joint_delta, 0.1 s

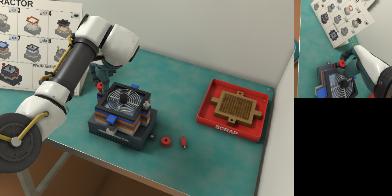R joints 12 43 94 70 -79 -47, 450 -385 144, 0 -1 -100, 63 78 -1, 30, tips 16 24 124, 24 69 125, 7 70 125, -10 40 65, -21 39 59. Torso joints 451. Base. Camera -126 -735 733, 68 25 -69, 39 -92 6

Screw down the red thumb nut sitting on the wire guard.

R615451372528318245493t499504500i500495500m500496500r500500500l500500500 B500500500
